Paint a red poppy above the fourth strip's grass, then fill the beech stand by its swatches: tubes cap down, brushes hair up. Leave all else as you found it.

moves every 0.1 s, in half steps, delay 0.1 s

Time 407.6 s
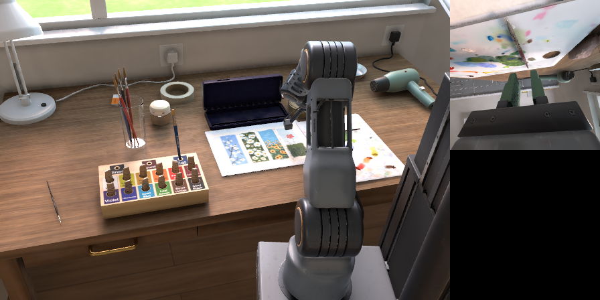C538 R589689531568571520471500596022e555604452

R504536507
R504538507
R502528503
R500514500
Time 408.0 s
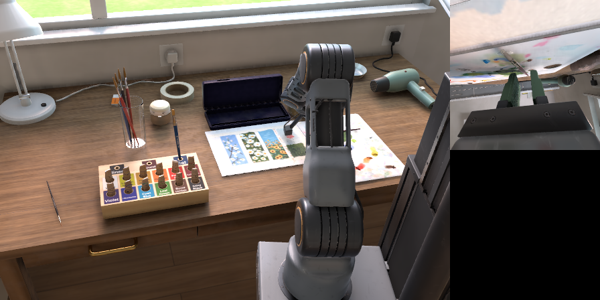C538 R589695532568571520471500596019e555607456

hold
hold
R500506500498500501482
hold
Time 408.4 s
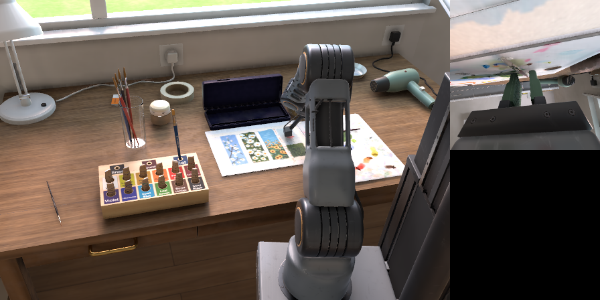C538 R589695532568571521471500596010e555607456

hold
hold
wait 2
R499490498
R500472496500504500500
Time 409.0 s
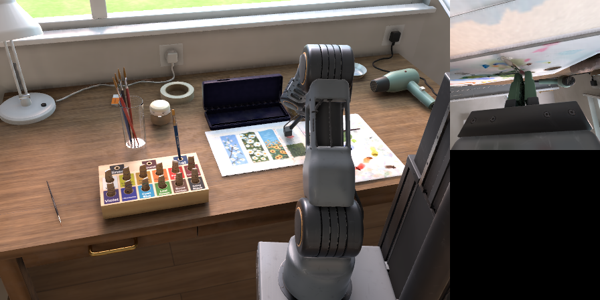C538 R589695532568571520471500596005e555607456

R496454486500522500500
R491448475500544500500
R487452465499560498500
R484454458499568498500
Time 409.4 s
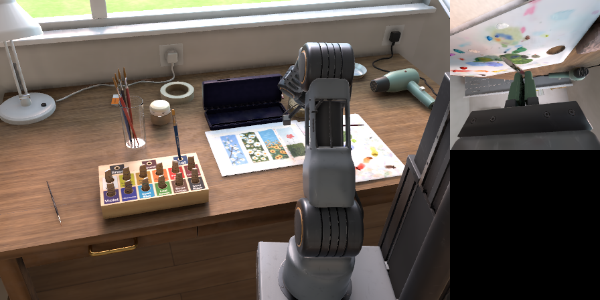C538 R588685527571571502498499600005e554606454

R481456455500572500500
R479456456500574500500
R476456456498572501500
R469458456499568503500
